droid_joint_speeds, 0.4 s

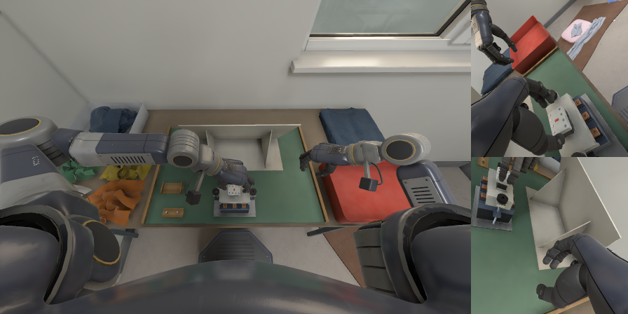R joints 97 58 -84 119 87 -80 -38, 348 -264 987, 0 0 -100, 57 82 0, 33, tips 15 23 124, 24 71 125, 7 71 125, -10 40 66, -21 39 60. L joints 40 82 -103 123 81 -46 -9, 290 2 971, 1 -1 -100, 2 100 -1, 52, tips 14 -13 124, 24 -80 125, 6 -80 125, -10 -40 66, -21 -39 59. Torso joints 626. Base. Head 0 58. Camera 101 -1 1472, 53 0 -85, 0 -100 0

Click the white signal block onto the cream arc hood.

[0.00, 0.00, 0.00, 0.00, 0.00, 0.00, 0.00, 0.65, 0.000, 0.000, 0.000, 0.000, 0.000, 0.000, 0.000, 0.000, 0.000, 0.000, 0.000, 0.000, 0.000, 0.000, 0.000, 0.00, 0.00, 0.00, 0.00, 0.00, 0.00, 0.00, 0.72, 0.001, -0.036, 0.000, 0.000, 0.037, 0.000, 0.000, 0.034, 0.000, 0.000, 0.000, 0.000, 0.000, 0.000, 0.000, 0.000, 0.000, 0.000, 0.000, 0.00, 0.00]
